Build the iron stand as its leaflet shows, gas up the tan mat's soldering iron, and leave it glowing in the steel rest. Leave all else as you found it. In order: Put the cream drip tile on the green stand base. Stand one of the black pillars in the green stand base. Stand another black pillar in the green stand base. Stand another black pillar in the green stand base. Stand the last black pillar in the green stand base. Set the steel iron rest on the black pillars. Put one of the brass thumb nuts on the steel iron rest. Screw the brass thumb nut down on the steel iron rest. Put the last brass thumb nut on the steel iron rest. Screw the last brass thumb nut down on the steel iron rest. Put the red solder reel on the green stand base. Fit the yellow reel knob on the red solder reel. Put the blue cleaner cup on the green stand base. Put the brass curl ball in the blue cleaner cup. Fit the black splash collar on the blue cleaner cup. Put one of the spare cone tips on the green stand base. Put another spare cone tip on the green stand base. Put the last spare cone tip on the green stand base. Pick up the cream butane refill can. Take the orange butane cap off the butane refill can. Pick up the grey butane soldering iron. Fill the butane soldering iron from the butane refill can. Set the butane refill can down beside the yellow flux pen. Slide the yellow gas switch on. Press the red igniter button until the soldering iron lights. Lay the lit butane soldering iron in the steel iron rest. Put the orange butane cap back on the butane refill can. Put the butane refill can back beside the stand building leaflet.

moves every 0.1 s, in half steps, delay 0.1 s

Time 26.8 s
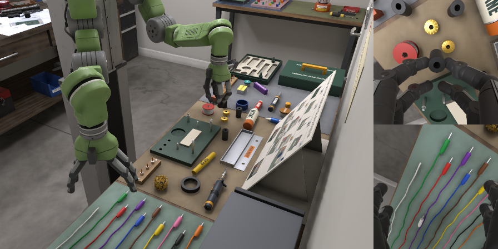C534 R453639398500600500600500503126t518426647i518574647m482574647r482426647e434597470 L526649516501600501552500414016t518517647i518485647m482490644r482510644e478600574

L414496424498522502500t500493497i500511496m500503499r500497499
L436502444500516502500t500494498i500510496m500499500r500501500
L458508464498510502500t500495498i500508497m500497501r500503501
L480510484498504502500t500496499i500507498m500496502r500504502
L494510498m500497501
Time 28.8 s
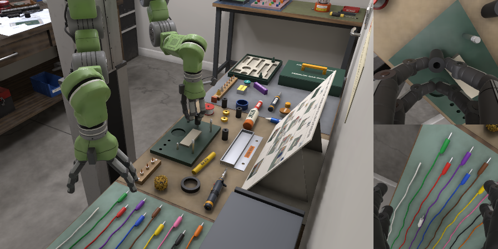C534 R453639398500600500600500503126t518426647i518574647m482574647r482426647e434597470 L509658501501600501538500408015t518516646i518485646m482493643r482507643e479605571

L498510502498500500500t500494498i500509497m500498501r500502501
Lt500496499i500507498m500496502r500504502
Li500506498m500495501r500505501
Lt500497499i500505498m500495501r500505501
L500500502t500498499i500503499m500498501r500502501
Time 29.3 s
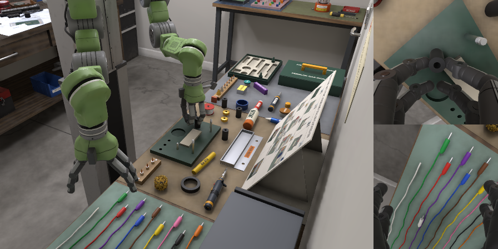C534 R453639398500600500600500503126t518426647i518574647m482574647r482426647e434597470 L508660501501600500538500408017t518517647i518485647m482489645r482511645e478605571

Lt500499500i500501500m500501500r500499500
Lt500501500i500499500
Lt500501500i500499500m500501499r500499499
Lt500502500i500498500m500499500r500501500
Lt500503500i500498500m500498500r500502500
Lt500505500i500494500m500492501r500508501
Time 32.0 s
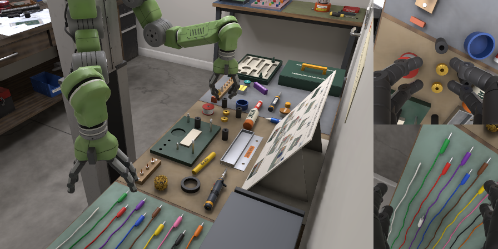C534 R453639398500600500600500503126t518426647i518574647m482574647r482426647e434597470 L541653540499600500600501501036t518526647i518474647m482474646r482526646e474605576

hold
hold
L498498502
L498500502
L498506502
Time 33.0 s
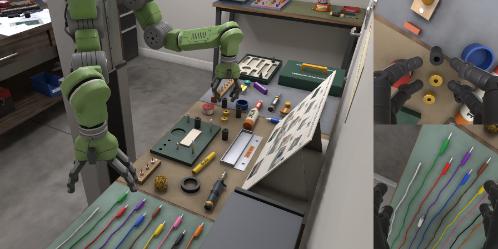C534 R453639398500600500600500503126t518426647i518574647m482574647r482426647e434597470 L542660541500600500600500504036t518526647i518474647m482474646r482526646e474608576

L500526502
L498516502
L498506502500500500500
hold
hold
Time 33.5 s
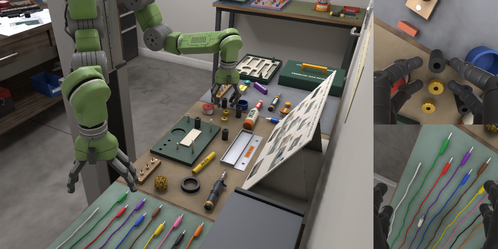C534 R453639398500600500600500503126t518426647i518574647m482574647r482426647e434597470 L542664541500600500600500504036t518526647i518474647m482474646r482526646e474609576

Lt500494500i500505500m500505500r500495500
Lm500510500r500490500
Lt500494500i500505500r500495500
Lt500494500i500505500m500504500r500495500
Li500505500m500503500r500497500
Lt500497499i500503499m500503499r500496499
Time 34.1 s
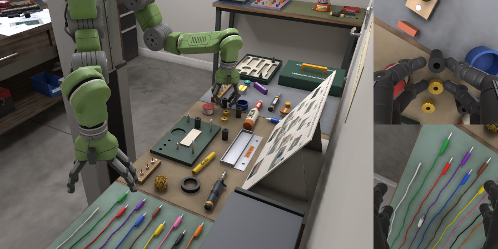C534 R453639398500600500600500503126t518426647i518574647m482574647r482426647e434597470 L542664541500600500600500504021t518517647i518481647m482483646r482518647e474609576

Lt500493497i500511496m500512496r500489496
Lt500487494i500519492m500519492r500482492
L498494500t500485493i500522490m500520491r500480491
L496484494t500485494i500521491m500513494r500486494
L490470476t500487495i500518493m500509496r500490496
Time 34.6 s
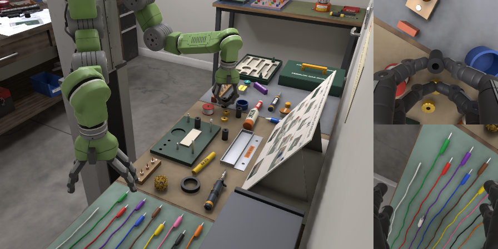C534 R453639398500600500600500503126t518426647i518574647m482574647r482426647e434597470 L542663541500600500600500504015t518515646i518484645m482495642r482506642e474609576

L482458450t500488496i500517494m500508497r500492497
L472450422t500490496i500515495m500506498r500494498
L464450396t500492497i500512496m500503499r500497499
L458454382t500494498i500509497m500500501r500500501
L458456376t500496499i500506498m500498501r500502501
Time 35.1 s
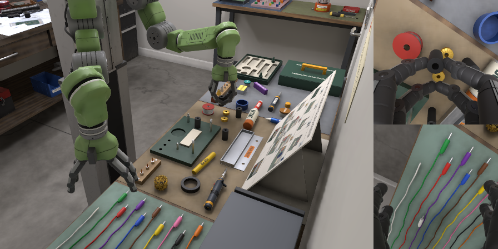C534 R453639399500600500600500503126t518426647i518574647m482574647r482426647e434597470 L536653525501600500600499504015t518515646i518484646m482494643r482507643e479607573

L458458380t500497499i500504499m500497501r500504501
L460460388t500497499i500503499m500496501r500504501
L468470408t500498499i500502499m500496501r500504501
L476484436m500496501r500503501
L486498466t500499499m500497501r500503501
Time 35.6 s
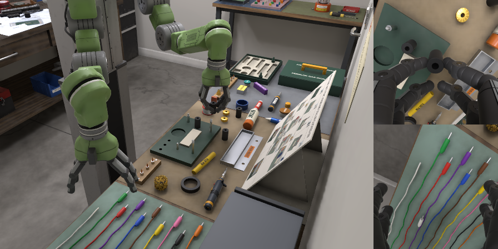C534 R453639398500600500600500503126t518426647i518574647m482574647r482426647e434597470 L526643493500600501600499504017t518516647i518482646m482490645r482511645e488602556

L494504488t500498499i500504499m500499500r500501500
L500506500t500494498i500508498m500505499r500496499
Lt500490496i500513495m500510496r500490496
Lt500488495i500517493m500514494r500486494
Lt500490497i500514495m500507497r500492497
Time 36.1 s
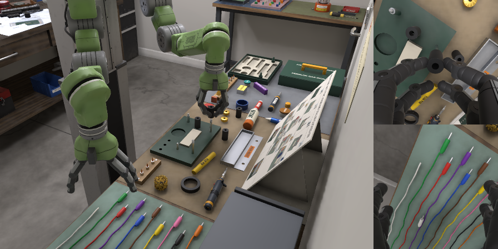C534 R453639398500600500600500503126t518426647i518574647m482574647r482426647e434597470 L525644490500600500600500504016t518515646i518483646m482494643r482507643e488603555

L498500502t500493498i500510497m500501500r500499500
Lt500496499i500506498m500498501r500502501
L500500504498500502500t500497499i500505499m500496502r500504502
L502504504498500504500t500498499i500504499m500496501r500504501
L502508506498500504500t500498499i500503499m500496501r500504501
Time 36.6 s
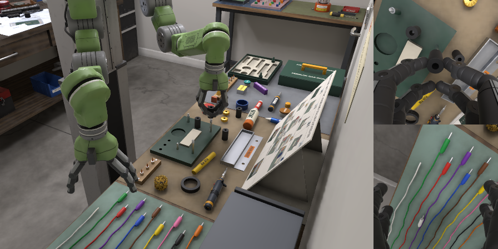C534 R453639398500600500600500503126t518426647i518574647m482574647r482426647e434597470 L525644490499600499600501504017t518515647i518483646m482492644r482509645e489603555

L502512504i500502499m500496501r500504501
L500516504500500502500t500498499
L500524502i500503499m500499500r500501500
L500534502t500495499i500507498m500504499r500496499
L500542502t500492497i500512496m500508497r500492497
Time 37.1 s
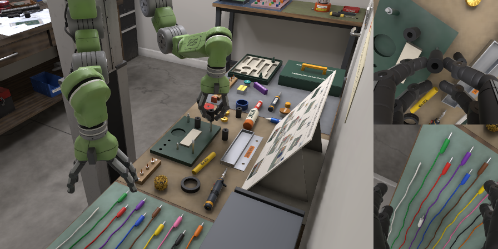C534 R453639398500600500600500503126t518426647i518574647m482574647r482426647e434597470 L525648490497600499600503504018t518516646i518482646m482488645r482513645e489605555

L498546504t500491496i500514495m500510496r500490496
L498540502t500493497i500511496m500505498r500495498
L498532502t500495499i500507498m500499501r500501501
L498520504t500497499i500505498m500497501r500503501
L500506504498500500500t500497499i500504499m500496501r500504501
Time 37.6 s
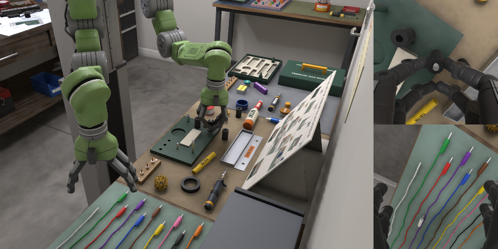C534 R453639398500600500600500503126t518426647i518574647m482574647r482426647e434597470 L525659490497600500600503504016t518516647i518483646m482493644r482508644e488609556

L500500502t500498499i500502499m500496501r500504501
Lm500496501r500504501
Lm500497501r500503501
Lt500499500i500501500m500499501r500501501
Lt500500501m500502499r500498499
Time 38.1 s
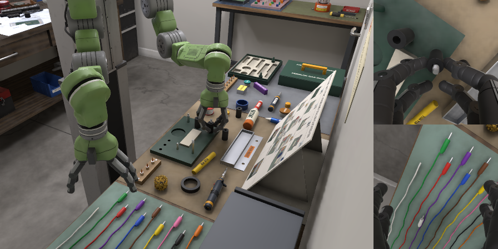C534 R453639398500600500600500503126t518426647i518574647m482574647r482426647e434597470 L525660490497600499600503504018t518516647i518482646m482488645r482513645e488610556

Lt500501500i500499500m500501499r500499499
Lt500502500i500499500m500500499r500500499
Lt500503499i500498500m500498500r500502500
Lt500503500i500497500m500497501r500503501
Lt500508500i500492500m500488501r500511501
Li500494500m500488502r500511502
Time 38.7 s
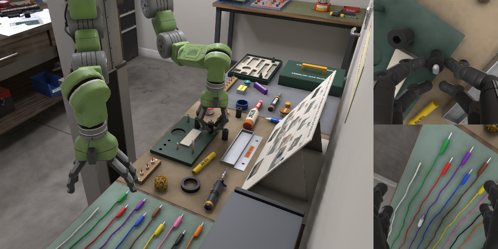C534 R453639398500600500600500503126t518426647i518574647m482574647r482426647e434597470 L525660490497600499600503504023t518519647i518480647m482488645r482513645e488609556

Lm500489501r500510501
Lm500494501
hold
hold
hold
L500498504
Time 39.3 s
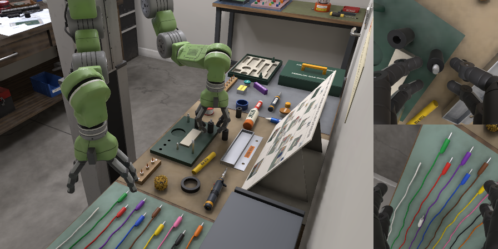C534 R453639398500600500600500503126t518426647i518574647m482574647r482426647e434597470 L525660490497600499600503504036t518526647i518474647m482475646r482525646e488609556

L500494504
L498490502
L500478504500502500500
L502458506500504500500
L512446520500516498500
L528450544500536498500
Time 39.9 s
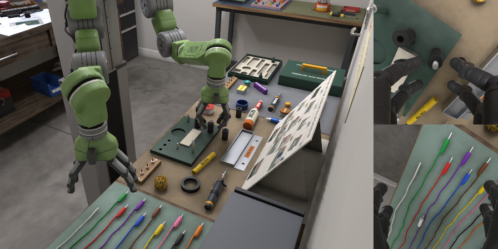C534 R453639398500600500600500503126t518426647i518574647m482574647r482426647e434597470 L525655491497600499600503503036t518526647i518474647m482475646r482525646e488608556

L548468572500558498500
L568494596500580498500
L576514608502594498500
L576522610502596496500
Re500502500 L566520592500582496500e496484526
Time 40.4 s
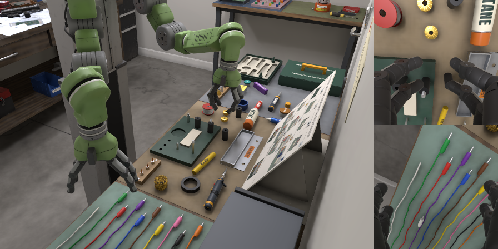C534 R453639398500600500600500503126t518426647i518574647m482574647r482426647e434597470 L541650512498600500581501441036t518526647i518474647m482475646r482525646e487603565

L548516566500558496500
L526510540500534498500
L510504518500516498500
hold
hold
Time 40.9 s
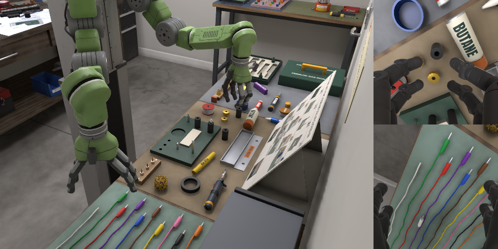C534 R453639398500600500600500503126t518426647i518574647m482574647r482426647e434597470 L550653524500600499553500415036t518526647i518474647m482475646r482525646e487601568

L498500502
L498504502e502514498
L500512502e502516498
L500520500502498500500
L502530500
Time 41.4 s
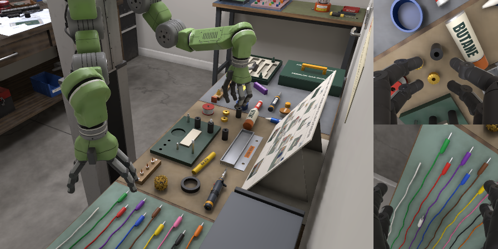C534 R453639399500600500600500503126t518426647i518574647m482574647r482426647e434598470 L550654524500600499553500415036t518526647i518474647m482475646r482525646e487603568

L500536500
L500536502
L498530502
L500520502
L500510502
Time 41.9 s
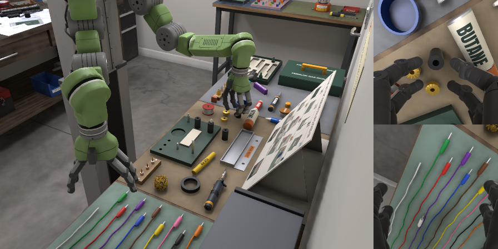C534 R453639398500600500600500503126t518426647i518574647m482574647r482426647e434598470 L550663524500600501554501416036t518526647i518474647m482475646r482525646e487606568

hold
hold
hold
L498500502t500494500i500505500m500505500r500495500
Lm500510500r500490500
Lt500494500i500505500m500505500r500494500
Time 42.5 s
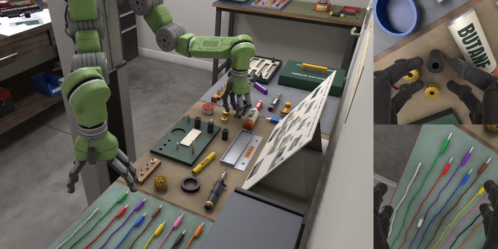C534 R453639398500600500600500503126t518426647i518574647m482574647r482426647e434598470 L550664524500600500554500416029t518522647i518477647m482478647r482522646e487606568

Lt500494500i500505500m500505500r500496500
Li500505500m500503500r500497500
Lt500498499i500503499m500503499
Lt500493497i500510496m500510496r500490496
Lt500487495i500518493m500518493r500483493
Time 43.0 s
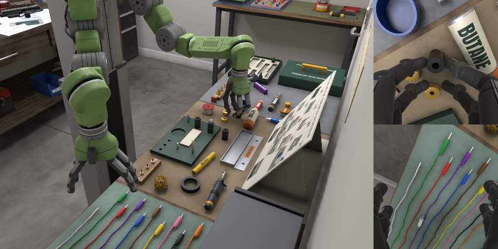C534 R453639398500600500600500503126t518426647i518574647m482574647r482426647e434598470 L550664524500600500554500416019t518517646i518482646m482485645r482515646e487606568

Lt500484493i500522491m500520491r500480491
Lm500514494r500486494
L496494500t500485494
L494484494t500489496i500517494m500507498r500494498
L482470478t500494498i500510497m500500501r500500501
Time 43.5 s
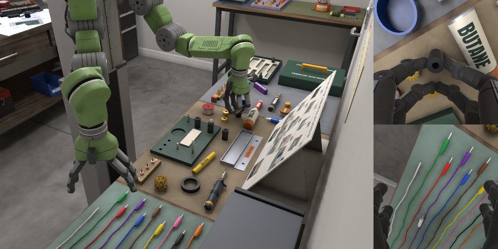C534 R453639398500600500600500503126t518426647i518574647m482574647r482426647e434598470 L550663524500600500554501416016t518515646i518483646m482494642r482506642e487606568

L468458458t500495499i500507499m500498502r500503502
L452452436t500496499i500506499m500497502r500503502
L438448416t500497499i500505499m500496501r500504501
L430450406
L428452402
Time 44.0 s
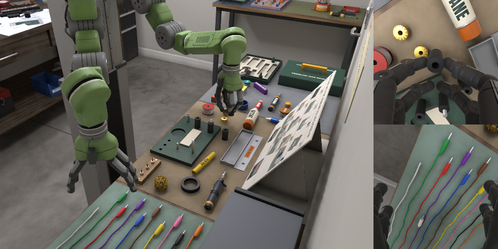C534 R453639398500600500600500503126t518426647i518574647m482574647r482426647e434598470 L539652508500600501554500416018t518516647i518482647m482491645r482510645e487603565

L428456400
L428466400i500504498m500499500
L426476398
L424484396i500505498
L426488400t500494498i500508497m500503499r500497499
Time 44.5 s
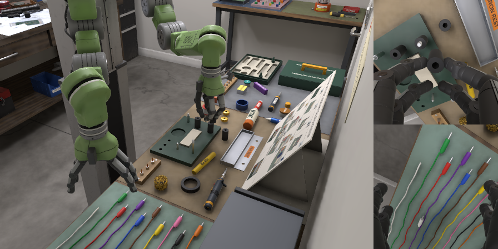C534 R453639398500600500600500503126t518426647i518574647m482574647r482426647e434598470 L518643478500600501554501416018t518516647i518482646m482489645r482511645e489598547

L430492408t500492497i500512496m500506498r500494498
L444498426m500507498r500493498
L464506452r500496498
L482510476t500494498i500509497m500501500r500500501
L492510492t500495499i500507498m500498501r500502501
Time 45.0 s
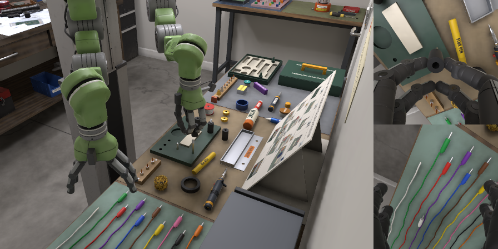C534 R453639398500600500600500503126t518426647i518574647m482574647r482426647e434598470 L505644461500600501554501416017t518516646i518483646m482493644r482507644e487596534

Lt500496499i500505499m500496501r500503501
Lt500497499i500504499m500496501r500504501
Li500504499m500496501r500504501
L500500502t500498499i500503499m500497501
Lr500502501
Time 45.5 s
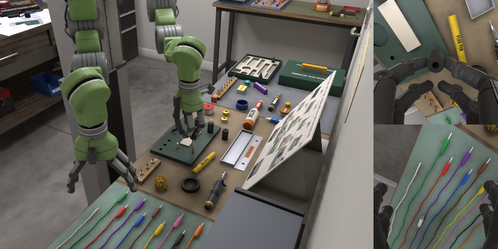C534 R453639398500600500600500503126t518426647i518574647m482574647r482426647e434598470 L505644461500600501554501416018t518517647i518482647m482489645r482512645e487597534

Lm500498501r500502501
Lt500496499i500505499m500501500r500499500
L500502504i500506498m500502499r500498499
L498504504
L498510504
L498516504t500497499i500504499m500499500r500501500
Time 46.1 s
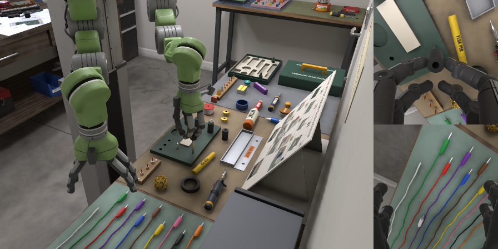C534 R453639398500600500600500503126t518426647i518574647m482574647r482426647e434598470 L505645461500600500554500416018t518516647i518482646m482489645r482511645e487597534

L498526504m500498501r500502501
L500534502t500498499i500503499
L500542504
L500544504
L498540504t500497499
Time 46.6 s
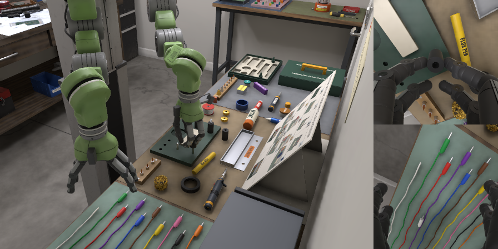C534 R453639398500600500600500503126t518426647i518574647m482574647r482426647e434598470 L505655461500600501554501416019t518517647i518482647m482488646r482513646e487601535

L498532502t500495498i500506498m500502499r500498499
L498520502
hold
Lt500496499
hold
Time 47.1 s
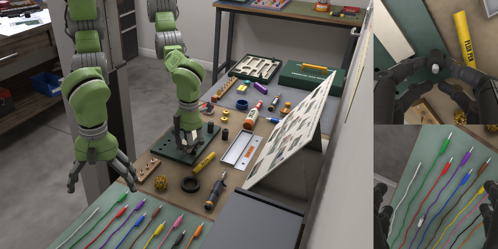C534 R453639398500600500600500503126t518426647i518574647m482574647r482426647e434598470 L505660461500600501554501416018t518516646i518482646m482489645r482511645e487603536

hold
hold
hold
L500498504
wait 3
Rt500505500i500495500m500495500r500505500 Lt500498499i500503499
Rt500511500i500489500m500489500r500511500 Lt500501500i500501500
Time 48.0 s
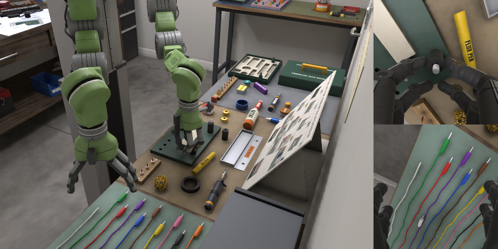C534 R453639398500600500600500503126t518427647i518573647m482573647r482427647e434598470 L505660461500600500554500416018t518516647i518482646m482489645r482511645e486603536

Rt500511500i500489500m500489500r500511500 Li500499500m500499500r500501500
Rt500509499i500489499m500489499r500511499 Lt500501500i500498500m500498500r500502500
Rt500507500i500489500m500489500r500511500 Lt500502500i500497500m500497500r500503500
Rt500506500i500489500m500489500r500511500 Lt500503500i500497500m500496500r500504500
Rt500506500i500488500m500488500r500512500 Lt500505500i500496500m500492501r500508501
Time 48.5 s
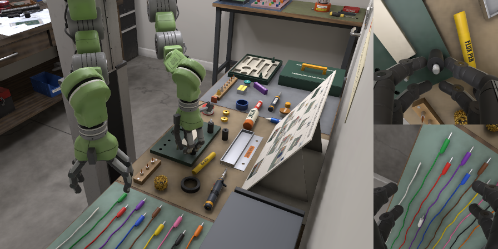C534 R453639398500600500600500503098t518442647i518556647m482556647r482444647e434598470 L505660461500600501554501416023t518519647i518480647m482487645r482513645e486603536

Rt500506500i500489500m500489500r500511500 Li500498500m500492501r500508501
Rt500507500i500489500m500489500r500511500 Lm500493501r500507501
Rt500508500i500488500m500488500r500512500 Lr500504501
Rt500509500i500488500m500488500r500512500
Rt500509500i500488500m500488500r500512500
